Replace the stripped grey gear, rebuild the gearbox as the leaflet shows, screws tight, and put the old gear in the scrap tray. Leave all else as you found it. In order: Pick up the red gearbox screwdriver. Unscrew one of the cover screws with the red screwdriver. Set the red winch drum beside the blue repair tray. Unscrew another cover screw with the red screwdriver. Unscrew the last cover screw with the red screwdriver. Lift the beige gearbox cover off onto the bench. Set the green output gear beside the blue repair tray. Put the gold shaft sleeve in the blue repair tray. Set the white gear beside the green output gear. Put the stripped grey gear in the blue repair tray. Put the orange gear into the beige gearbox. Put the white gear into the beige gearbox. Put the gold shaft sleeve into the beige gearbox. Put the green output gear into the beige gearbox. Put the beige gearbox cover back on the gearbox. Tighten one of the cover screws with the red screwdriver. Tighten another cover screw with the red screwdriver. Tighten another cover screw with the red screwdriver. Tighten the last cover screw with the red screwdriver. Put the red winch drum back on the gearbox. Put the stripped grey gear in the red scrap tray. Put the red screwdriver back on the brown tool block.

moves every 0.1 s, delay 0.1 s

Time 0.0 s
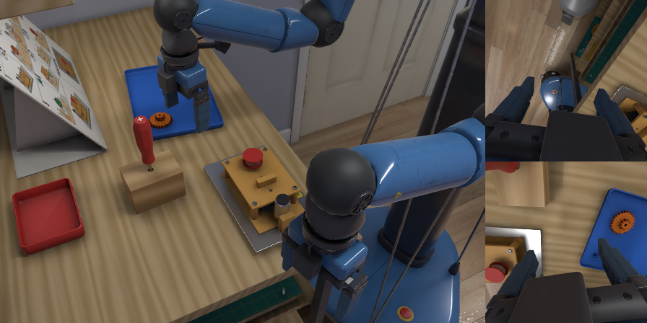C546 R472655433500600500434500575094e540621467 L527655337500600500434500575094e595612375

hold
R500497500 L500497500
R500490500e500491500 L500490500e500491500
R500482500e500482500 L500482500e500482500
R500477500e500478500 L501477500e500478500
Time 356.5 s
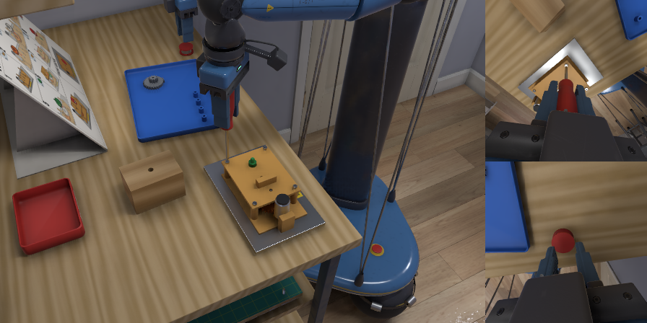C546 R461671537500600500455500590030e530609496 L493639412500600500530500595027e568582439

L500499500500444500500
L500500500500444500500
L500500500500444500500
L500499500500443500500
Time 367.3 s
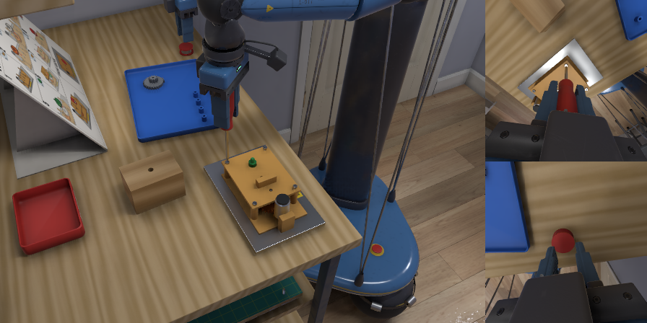C546 R461671537500600500455500590030e530609496 L493639412500600500530500595027e568582439

L500500500500444500500
L500500501500444500500
L500499500500443500500
L500499500500443500500
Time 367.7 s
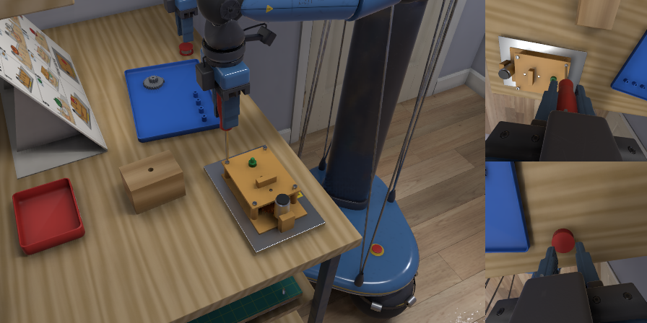C546 R461671537500600500455500590030e530609496 L493639412500600500446500584027e568582439

L500499500500443500500
L500500500500443500500
L500500500500444500500
L500500500500444500500
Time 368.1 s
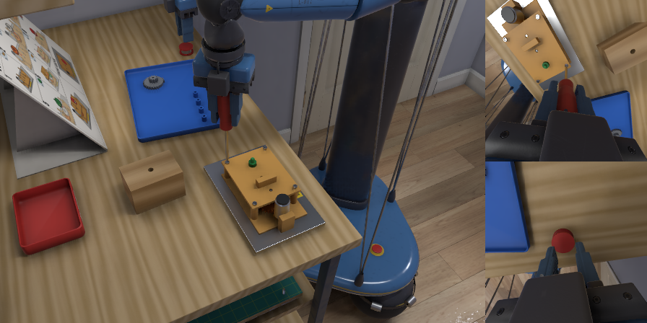C546 R461671537500600500455500590030e530609496 L493639412500600500401500512027e568582439

L500502500500443500500
L500504500500448500500
L500503500500472500500
L500503501500497500500
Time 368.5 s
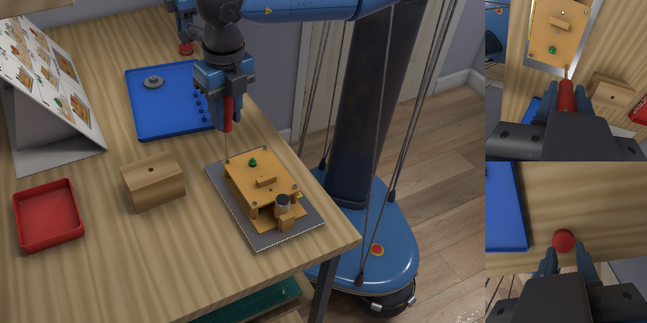C546 R461671537500600500455500590030e530609496 L493640412500600500421500439027e568582439

L500503501500511500500
L501503500500519501500
L501502500500534500500
L500502500500548500500
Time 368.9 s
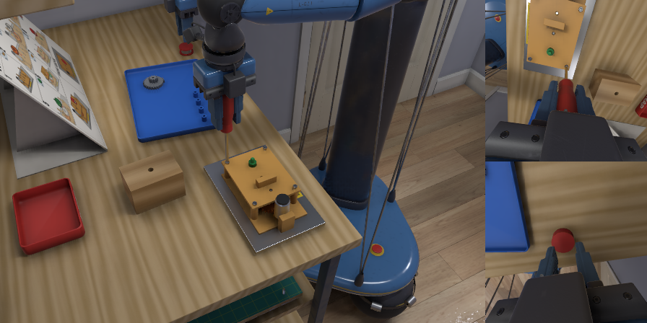C546 R461671537500600500455500590030e530609496 L493641412500600500410500457027e568582439

L500502500500553500500
L500502500500555500500
L501502500500555500500
L501502500500555500500
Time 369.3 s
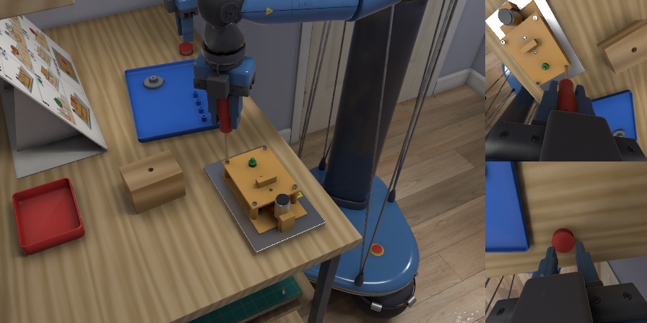C546 R461671537500600500455500590030e530609496 L493641412500600500407500536027e568582439

L500502500500555500500
L500502500500555500500
L500502500500555500500
L500502500500555500500
